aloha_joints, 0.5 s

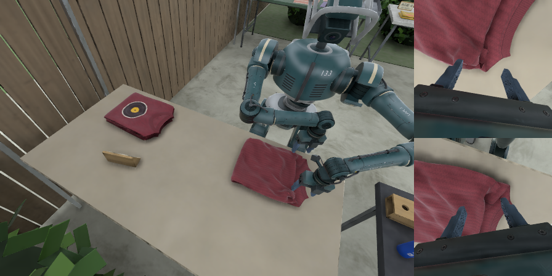R joints 72 -9 -91 101 -107 98 79, 261 115 903, 2 -6 -100, -50 86 -6, 66. L joints 89 43 -105 99 92 -69 -110, 465 168 890, -1 -13 -99, -26 96 -13, 75. Torso joints 408. Base. Camera 985 -37 1661, -57 -29 -77, -48 88 2
[1.561, 0.749, -1.835, 1.725, 1.607, -1.198, -1.926, 0.68, 1.265, -0.151, -1.592, 1.769, -1.863, 1.713, 1.385, 0.60, 0.408, 0.000, 0.000, 0.000]

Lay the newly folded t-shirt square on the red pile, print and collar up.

[1.545, 0.718, -1.834, 1.698, 1.597, -1.200, -2.050, 0.65, 1.229, -0.239, -1.594, 1.665, -1.870, 1.745, 1.643, 0.63, 0.408, 0.000, 0.000, 0.000]
